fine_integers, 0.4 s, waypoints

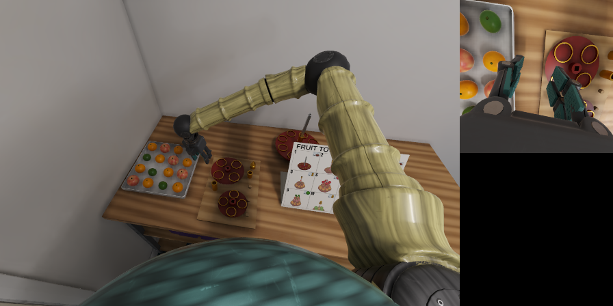R 722 -15 109, 14 -18 -97, -56 -82 7, 54. Base. Head -13 50. Camera 126 -17 819, 63 -14 -76, -22 -98 0
72227,-1508,10902,28652,-8774,2796,5402,0,0,0,-2198,8670

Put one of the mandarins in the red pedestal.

72654,14319,9691,30615,-6284,271,5702,21,0,4,-2190,8668
